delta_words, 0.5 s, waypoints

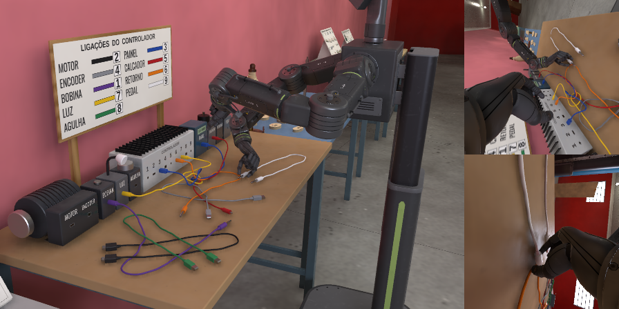R 59 642 1641, -37 70 -61, 85 -1 -52, 14, tips 10 20 105, 12 57 106, 6 36 62, -8 34 55, -18 32 50. L -49 410 1445, -51 82 26, -46 0 -89, 18, tips 12 -18 104, 13 -60 106, 6 -37 62, -8 -34 55, -18 -33 50. Base. Camera 652, 1 33 94, 100 -2 0

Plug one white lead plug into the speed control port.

R down 5 near 2 tipright 1 close 14t503509500i502488500m500500500r500500500l500500499 L left 1 down 1 tipaway 0 close 1t500500500i500500500m500500500r500500499l500500500 B500501500
